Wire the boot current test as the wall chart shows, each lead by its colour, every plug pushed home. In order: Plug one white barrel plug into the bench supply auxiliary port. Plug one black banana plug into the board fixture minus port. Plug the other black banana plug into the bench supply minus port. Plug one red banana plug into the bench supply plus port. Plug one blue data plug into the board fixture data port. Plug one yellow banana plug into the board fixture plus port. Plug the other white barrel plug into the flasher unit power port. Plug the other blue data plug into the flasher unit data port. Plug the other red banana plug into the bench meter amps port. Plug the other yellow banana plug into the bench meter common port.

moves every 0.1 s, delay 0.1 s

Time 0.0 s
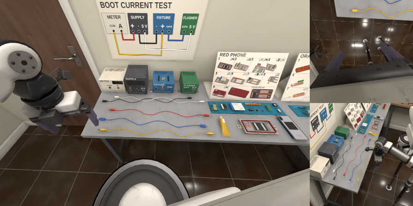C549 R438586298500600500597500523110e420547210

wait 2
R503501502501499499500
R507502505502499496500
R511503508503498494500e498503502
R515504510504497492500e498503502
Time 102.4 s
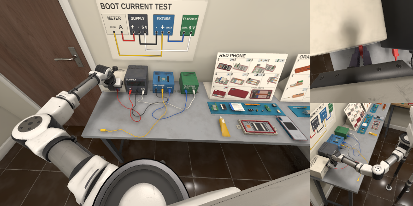C549 R437642405503590543600499496011e416581290

hold
R500500498
hold
hold
R500500498499500500513
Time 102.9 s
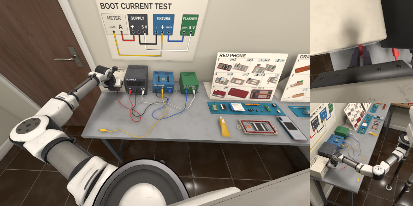C549 R437642404503590544600499496011e415581289

hold
hold
hold
hold
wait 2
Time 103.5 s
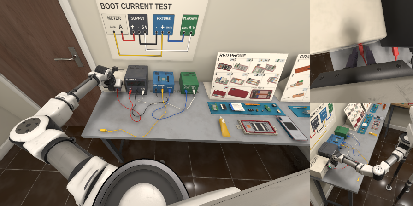C549 R437642404503590544600499496024e415581289

hold
R500492493e496492494
R499484486500499500500e493488487
R498478482500494500500
R498477481500489500500
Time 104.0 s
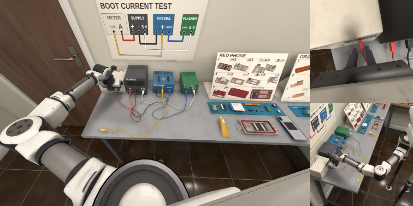C549 R437638400502590544600499498024e414579286

R498478480500485500500e495478485
R497480479500483500500
R497484476500482500500
R496489473500481500500
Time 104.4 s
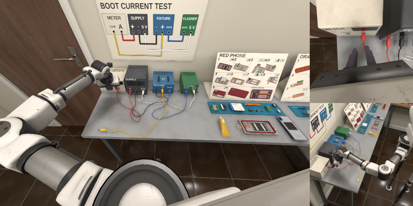C549 R436628391492590544598499520024e411570279

R496494472500481500500
R496498471500481500500e497489485
R497501470500481500500e497489484
R497502470499481500500e497491485
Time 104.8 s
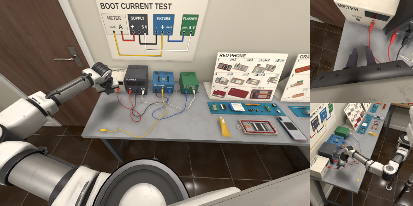C549 R434626379480589540589499546024e410565272

R496504470499482500500e498494488
R496505470499482500500e498495488
R496505469500481500500e498496487
R497504469500481500500
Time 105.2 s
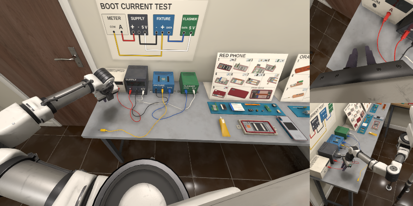C549 R432628366470590533573499568024e409562266

R497504469499481500500
R497505470499481500500
R497505470500481500500e499497490
R497506469500482500500
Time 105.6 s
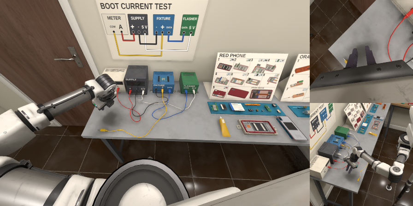C549 R431630353463590523551499586024e408562261

R497506469499482501500
R498508470499481500500
R498509470500481500500e499502491
R498510470500482500500e499501490
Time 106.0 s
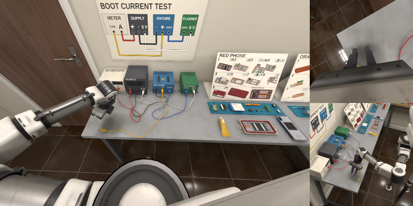C549 R430632340458590512525499597024e407562257

R498510473499483500500
R498509478499485500500
R500506487500491500500
hold
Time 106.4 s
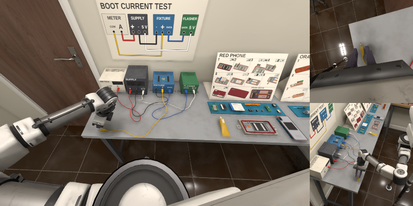C549 R429636330456590501503500600024e407563253

R500500500
hold
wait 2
R499510500500501500500
R499520501500502499500
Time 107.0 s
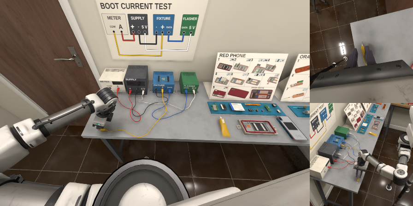C549 R429637329456590501502499600024e407564253

R499525501501502499500
R499525501e498512500
R500521500e499510503
R500516500500501500500e499508501
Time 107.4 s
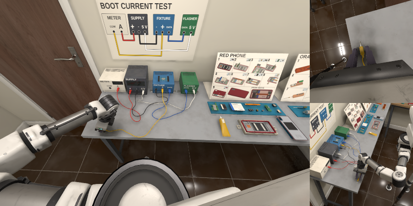C549 R428647330457590503504499600024e406569253

R500509500e500504501
R500503500
hold
hold
R500500500500500500476
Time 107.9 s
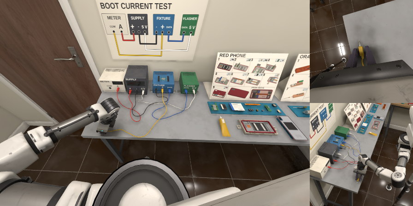C549 R428650330457590503505499600024e406571254

hold
hold
hold
hold
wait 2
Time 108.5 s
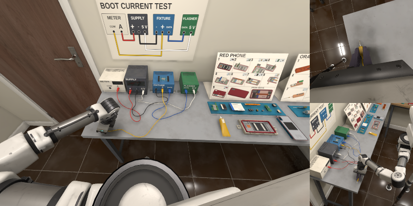C549 R428650330457590503505499600011e406571254

hold
R500491500500501500500
R500481501500504500500
R500475504500510500500
R499474509500515500500e502481491
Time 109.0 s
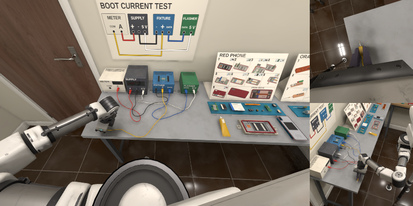C549 R428646330457590504507499600011e406569253

R497477516500518500500e503482495
R496482523500519500500
R495489527500519500500
R494494529500519500500
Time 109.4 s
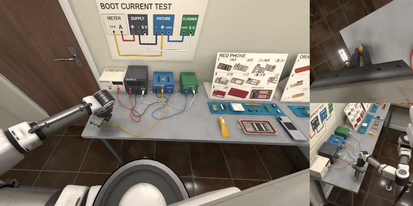C549 R427637336459590515531499595011e407562250

R494497530500519500500e501499508
R494499531500519500500
R495501530500519500500
R495501530500519500500
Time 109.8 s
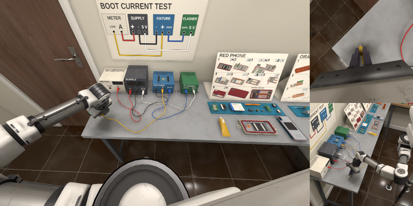C549 R425635349465590525556499583011e407562253

R495501530500519500500e500503509
R495500530500519500500e500503509
R495500530500519501500e501503512
R495501529501518500500e501506512
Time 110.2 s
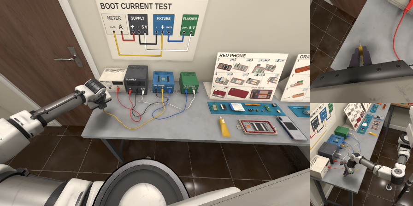C549 R423636362473590534577499564011e407564258

R495501529501518500500
R496501529500519500500
R497502529500519500500
R496503529500519500500
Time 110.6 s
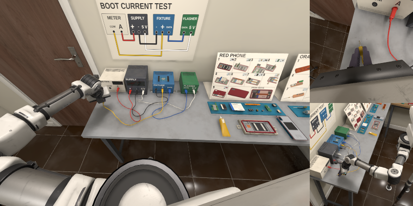C549 R421636374483590540591500540011e407567263

R497506529501519500500e503510518
R498508528501519501500
R501510527500519501500
R503511526500517500500
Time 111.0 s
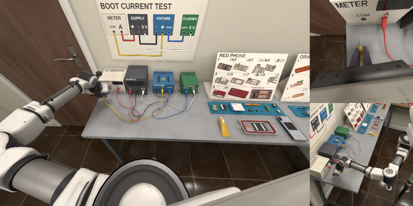C549 R420638387494590544599500514011e409572271

R502508523500512500500
R501504519
R501500511
hold
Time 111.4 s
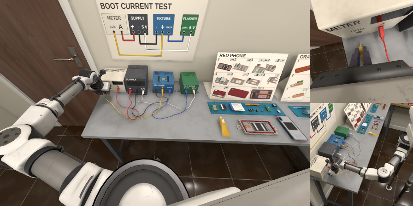C549 R421642396502590544600500496011e411578280

hold
hold
R501500504500500499500
R502500507
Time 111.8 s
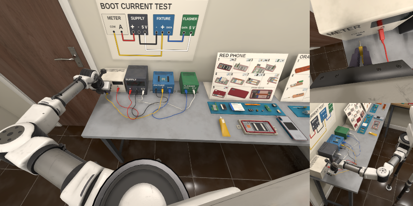C549 R421642397502590544600500496011e412578281

R502500508501500499500
R502500506
R500500505
R500500505e502497505
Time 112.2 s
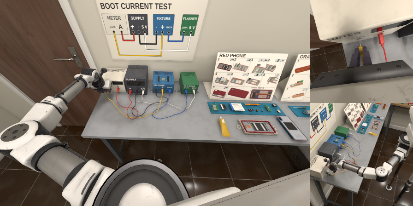C549 R422642400503589545600499496011e412579283

R500501505
R500500504
R500500503
hold
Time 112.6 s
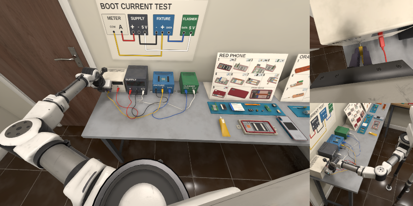C549 R422642402503589545600499496011e413579285

hold
hold
R499500503
R500500506
R500500508
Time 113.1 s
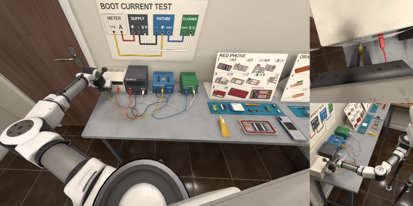C549 R422642403503590544600499496011e414579286

R500500509
R500500508
R500500509
R499500509
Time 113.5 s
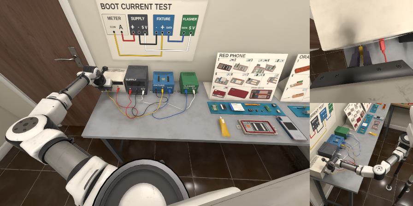C549 R422642405503590543600499496011e415579288

hold
hold
R499500501
R499500499
R499500498
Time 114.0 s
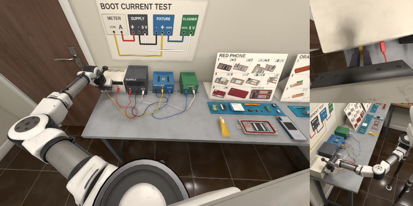C549 R422642406503590544600499496011e415579289

hold
hold
R500500498499500500513
hold
hold
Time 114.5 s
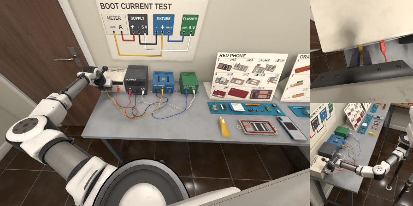C549 R422642405503589545600499496011e415580288

hold
hold
R500500500
hold
hold
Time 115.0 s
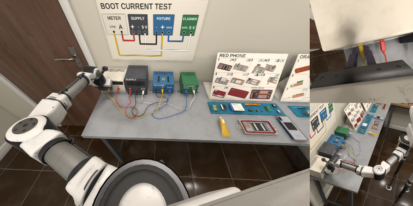C549 R422642405503590544600499496024e415579288

hold
R500493493
R499486486
R499478478e491484479
R499473473500500500540e490480474
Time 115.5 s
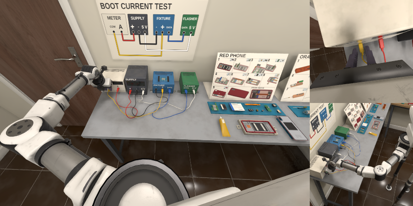C549 R422639402503590544600499496024e413578285

R499470470500500500540e490480469
R499469469500500500540e491482468
R499473472500500499540e494484474
R500477477499500499532
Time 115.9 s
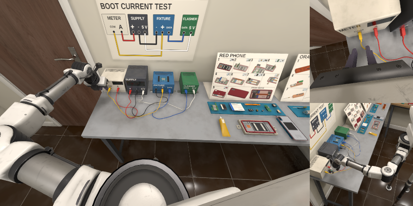C549 R421627390502589545600499496034e409570272

R500483482
R500487487
R499493493
R500497498
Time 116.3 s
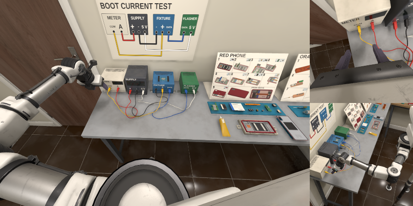C549 R421619382503590544600499496066e408565265

hold
hold
hold
hold
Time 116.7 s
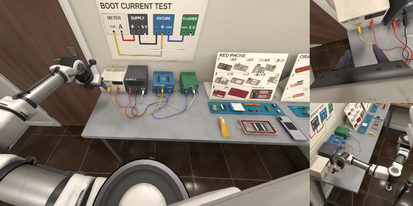C549 R421618381503590544600499496066e408564264

hold
hold
hold
hold
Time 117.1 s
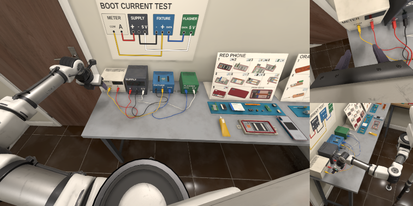C549 R421618381503590544600499496066e408564264

done
